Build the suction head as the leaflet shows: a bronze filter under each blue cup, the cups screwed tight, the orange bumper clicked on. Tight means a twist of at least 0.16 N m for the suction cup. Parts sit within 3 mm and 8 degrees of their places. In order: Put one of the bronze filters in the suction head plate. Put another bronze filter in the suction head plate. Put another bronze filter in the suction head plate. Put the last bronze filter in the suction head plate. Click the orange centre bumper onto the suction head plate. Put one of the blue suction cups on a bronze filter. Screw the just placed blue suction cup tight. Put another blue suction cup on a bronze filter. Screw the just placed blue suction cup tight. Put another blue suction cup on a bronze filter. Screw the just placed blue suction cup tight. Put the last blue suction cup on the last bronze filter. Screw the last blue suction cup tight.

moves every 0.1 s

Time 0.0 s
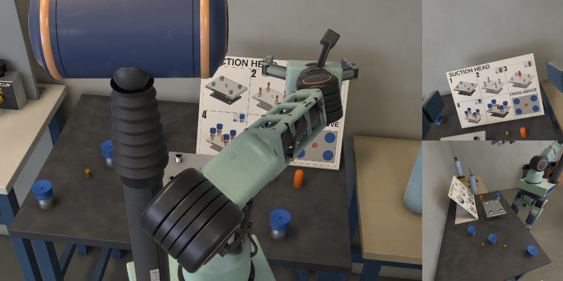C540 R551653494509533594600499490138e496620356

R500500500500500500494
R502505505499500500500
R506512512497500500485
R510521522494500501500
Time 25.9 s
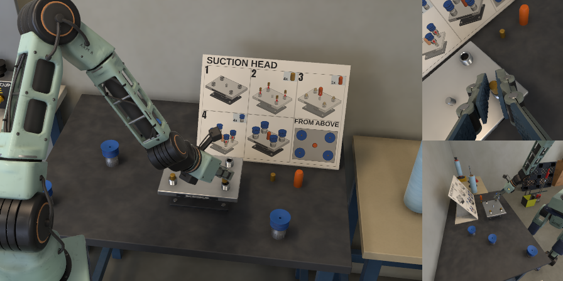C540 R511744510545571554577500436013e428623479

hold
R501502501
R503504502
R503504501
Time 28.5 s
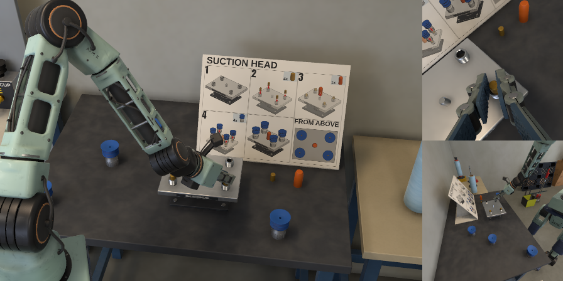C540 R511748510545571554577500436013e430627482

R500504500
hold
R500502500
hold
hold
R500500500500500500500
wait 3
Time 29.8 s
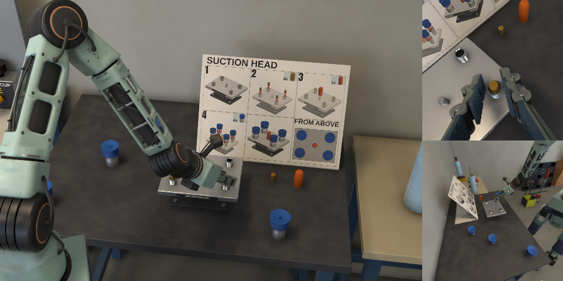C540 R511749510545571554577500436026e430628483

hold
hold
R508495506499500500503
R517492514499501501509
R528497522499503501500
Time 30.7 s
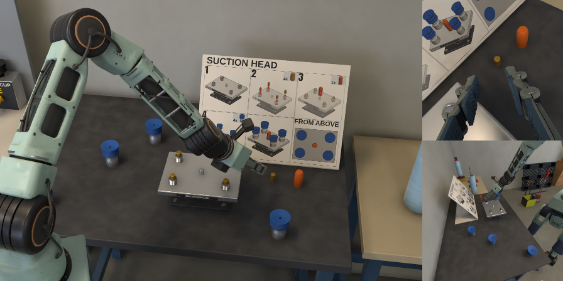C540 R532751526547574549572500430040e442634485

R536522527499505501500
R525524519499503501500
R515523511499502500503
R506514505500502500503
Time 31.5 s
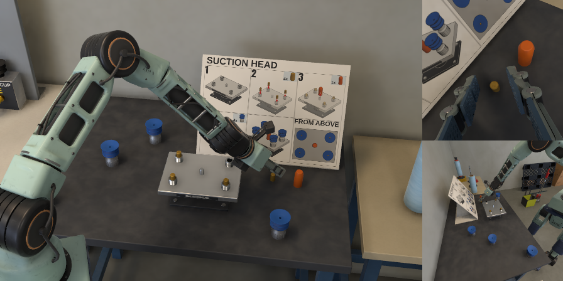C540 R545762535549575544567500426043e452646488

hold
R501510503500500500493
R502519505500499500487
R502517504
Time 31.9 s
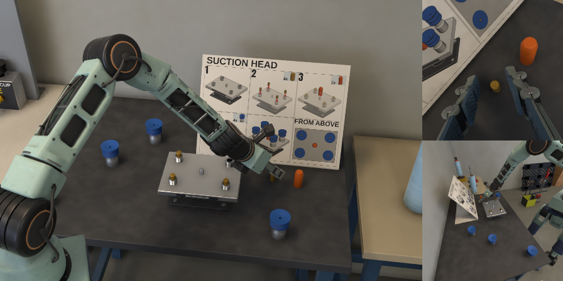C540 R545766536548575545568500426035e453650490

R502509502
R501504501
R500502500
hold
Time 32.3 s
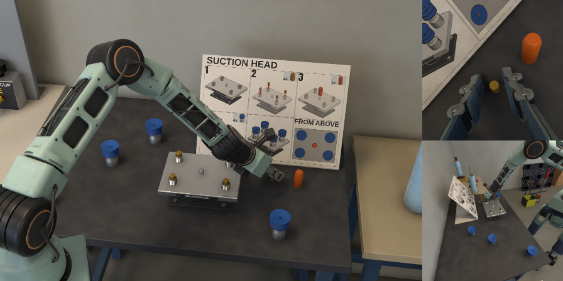C540 R546769537548575545568500427030e454652491

R500499500500500499470
R500500500
hold
hold
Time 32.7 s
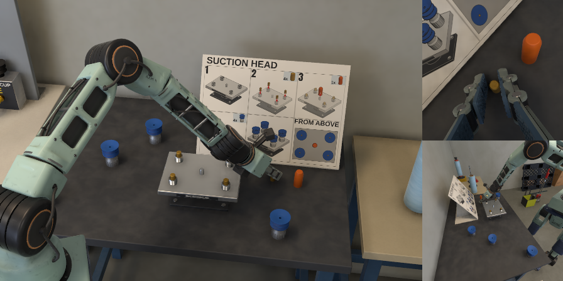C540 R546769537549575545568500427014e453653491

hold
hold
hold
hold
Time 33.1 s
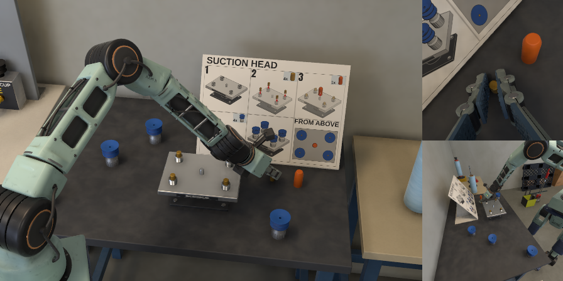C540 R545769537549575545568499427013e453653491

R499489500
R496477499
R487466498
R479461497
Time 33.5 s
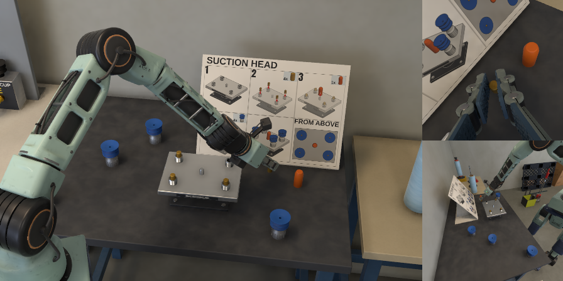C540 R543760536549575545568500427013e450644488

R469465495
R461472494500500501500
R456478494
R455483493
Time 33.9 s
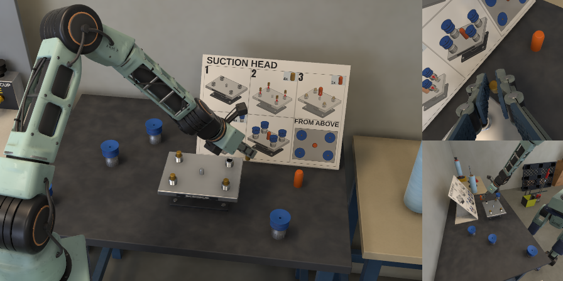C540 R524746534549575545568500427013e436630483

R462491494
R473497496500499500500
R487500498
R496500500
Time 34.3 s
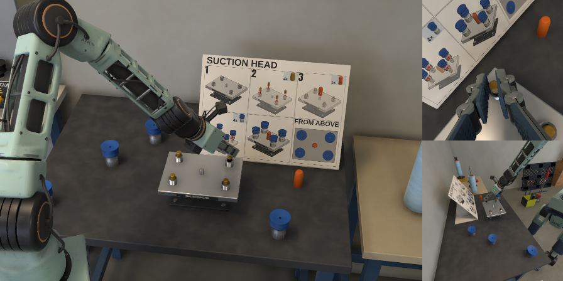C540 R514744532549574546569500427013e425626483

hold
R500500500
hold
R500502500
R500505501
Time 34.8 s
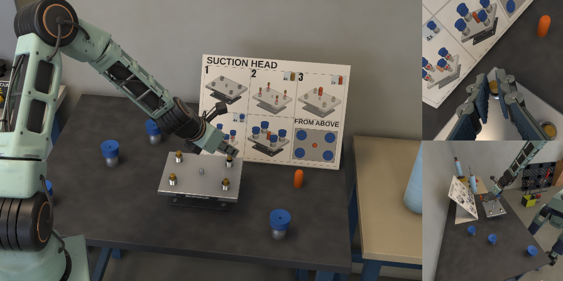C540 R514745532548575546569500427013e426626483

R500505501
R499505500
R499504500
R500504500
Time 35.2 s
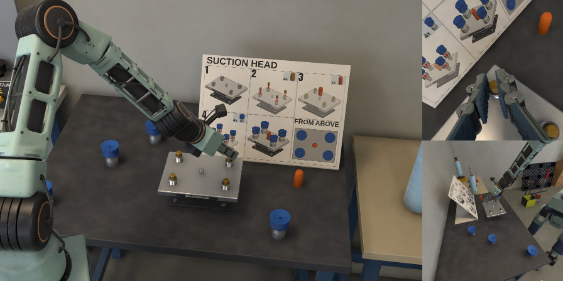C540 R514747533548575546569500427013e425628484

R500504500
R500504500
R500505500
R500505500
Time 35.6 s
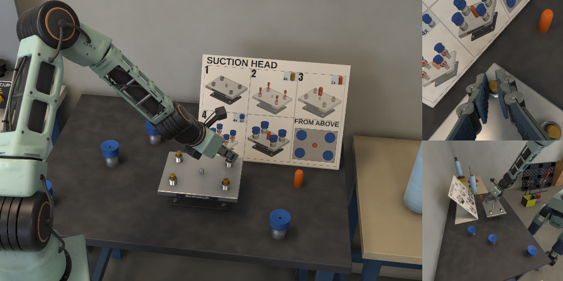C540 R514749533548575546569500427013e425630486

hold
hold
R500500500
hold
hold
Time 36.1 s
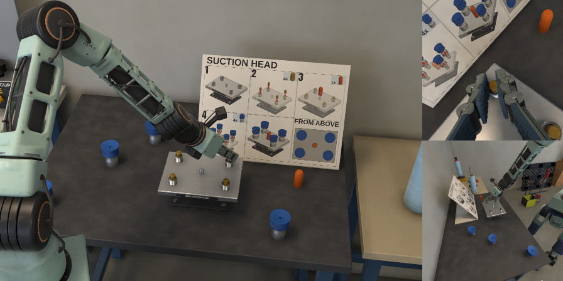C540 R514749533548575546569500427013e425630486

hold
R500500500500500500514
R500500500500500500513
hold
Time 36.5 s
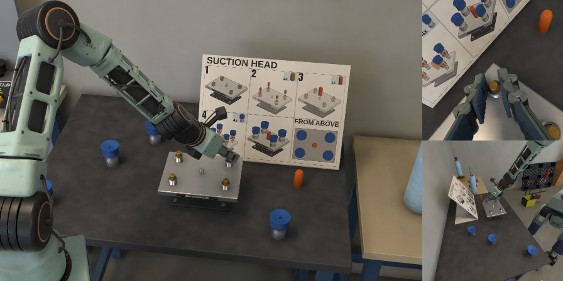C540 R514749532548575546569500427025e425630486

R500501501
hold
hold
R510495499500501500505
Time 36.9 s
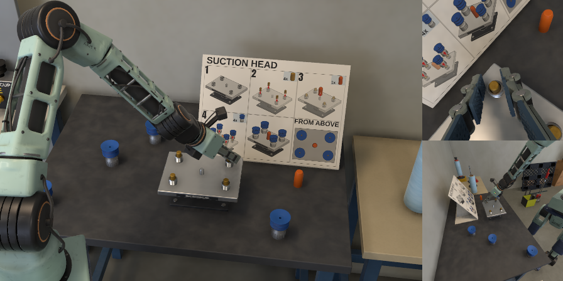C540 R515749533548575546569500427026e425630486

R522492498501501499514
R537498497502502498500
R548506498502503497516
R551511498503503497500
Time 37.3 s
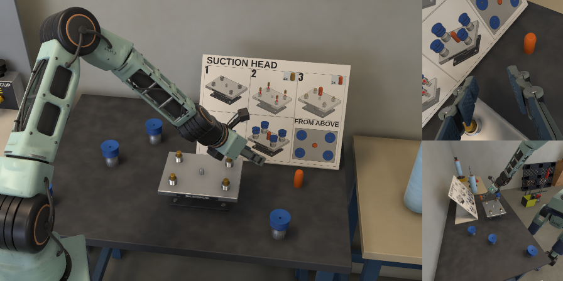C540 R532749532553572546566500425050e435633487

R552512497503503496507
R552512496503503496500
R549512497503503496500
R540510497503502497500
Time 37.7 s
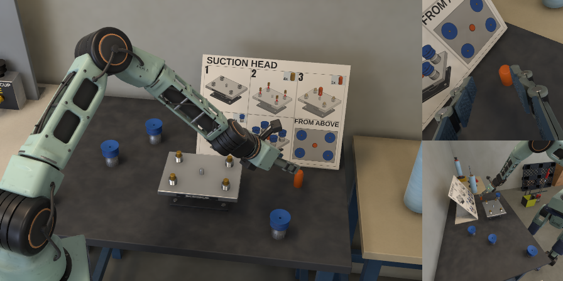C540 R552753530557568546563500422053e448646490

R528507498502502498500
R514503499
hold
hold
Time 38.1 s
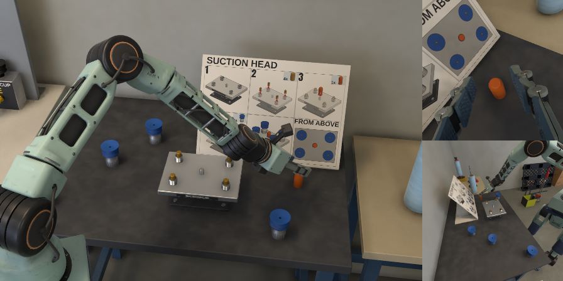C540 R560755529559566546561500421053e454650490

hold
R503510503
R505519506500500499489
R505521505
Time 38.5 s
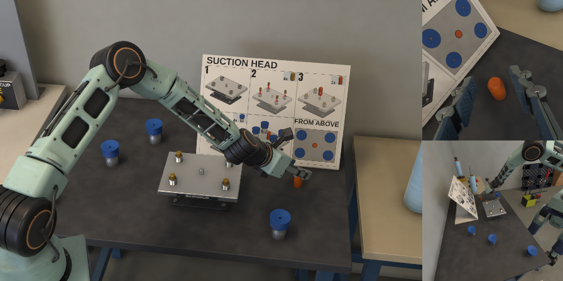C540 R561760531560566546561500421050e454655491

R503516503500500500490
R502511501
R502507501
hold
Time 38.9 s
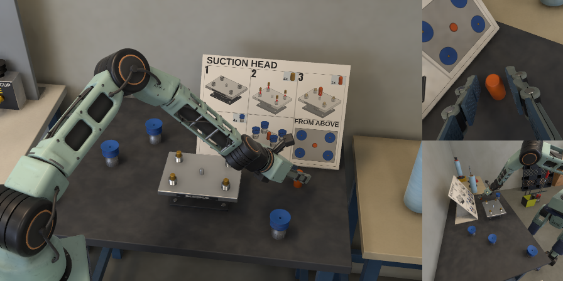C540 R562765532560566546561500421040e456660492

hold
R499499500500500500460
hold
R500500500
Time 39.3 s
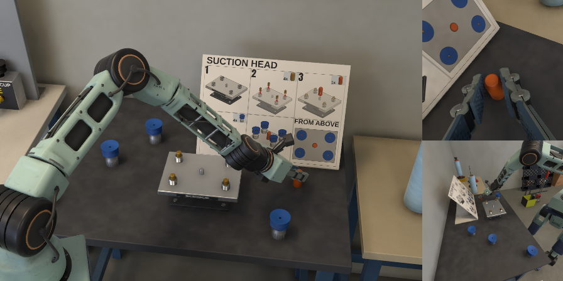C540 R562765532560566546561500421023e456660493

hold
hold
hold
hold
hold
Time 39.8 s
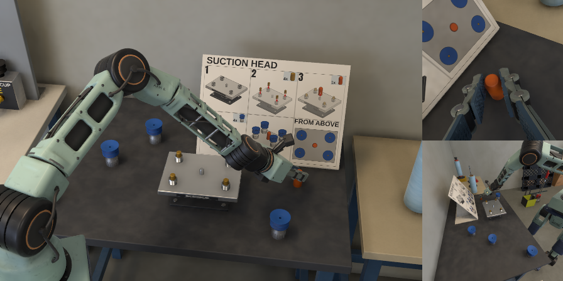C540 R562765532560566546561500421023e456660493

R495488499500499500500
R488476498500498500500
R476469497500497500500
R465469495500496500500
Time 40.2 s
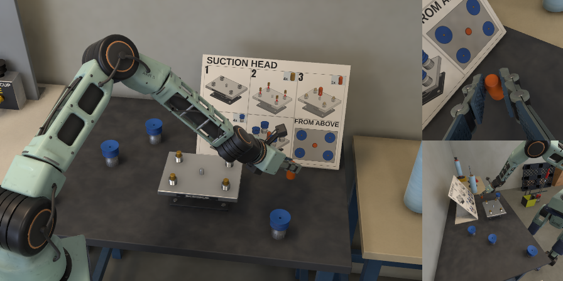C540 R554755530558565548564500423023e451651491

R457472494500495500500
R454474494500495500500
R453478494500495501500
R452480494500494501500e467472490
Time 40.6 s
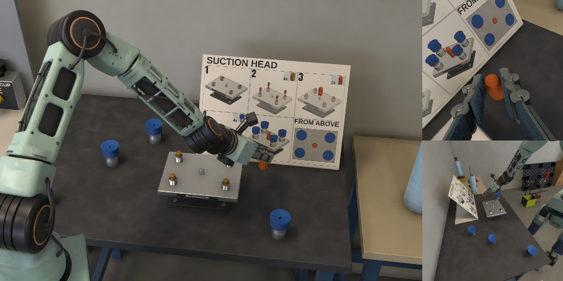C540 R534744528554565553570500428023e437636488

R452481494500494500500e467474488
R451481494500495500500e468472483
R451482494500495501500e468473480
R450486494500495501500e469476480
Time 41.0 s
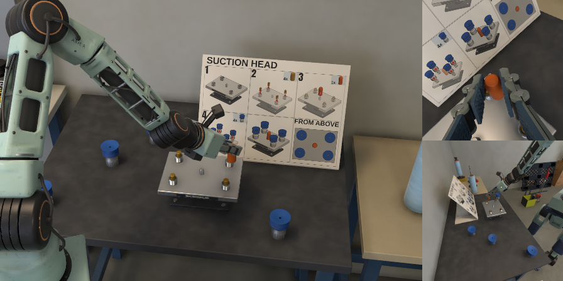C540 R512735525550565557575500434023e422624482

R450495494500495500500
R454503494500495500500
R469512496500496500500
R485518498500497500500
